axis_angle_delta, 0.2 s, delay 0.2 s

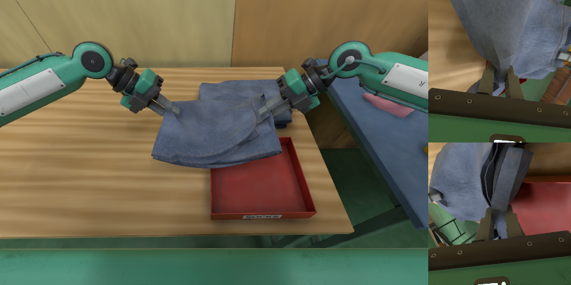R 516 -145 971, 1 67 -75, -1 -75 -67, 18. L 518 116 969, 0 -67 -75, 0 -75 67, 17. Base. Head 0 52. Camera 130 0 1335, 61 0 -79, 0 -100 0

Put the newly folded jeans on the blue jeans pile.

right position: 0.6 -0.3 0.3; rotation: 0.96 -0.26 -0.06 0.2; gripper: 0.9
left position: 0.6 -0.2 0.4; gripper: 1.0
base: 0.0 0.0 0.0
head: -0.1 0.0
